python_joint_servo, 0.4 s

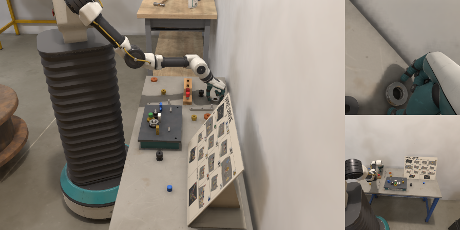R joints 32 10 52 7 -48 2, 603 -336 819, -1 0 -100, 99 -12 -1, 33, tips 15 14 124, 15 79 126, 6 44 74, -10 40 66, -21 39 59. Torso joints 443. Base. Camera -88 -1604 1696, 28 78 -57, 94 -34 0
arm.servo_j([0.557, 0.171, 0.910, 0.125, -0.835, 0.027])
arm.gripper.move(0.033)
arm.move_thumb(0.015, 0.014, 0.124)
arm.move_index(0.015, 0.079, 0.126)
arm.move_middle(0.006, 0.044, 0.074)
arm.move_ring(-0.010, 0.040, 0.066)
arm.move_little(-0.021, 0.039, 0.059)
torso.move(0.443)
base.move(0.000, 0.000, 0.000)

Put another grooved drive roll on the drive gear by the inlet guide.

arm.servo_j([0.557, 0.170, 0.895, 0.124, -0.819, 0.026])
arm.move_thumb(0.015, 0.013, 0.124)
arm.move_middle(0.006, 0.044, 0.073)
arm.move_ring(-0.010, 0.040, 0.065)
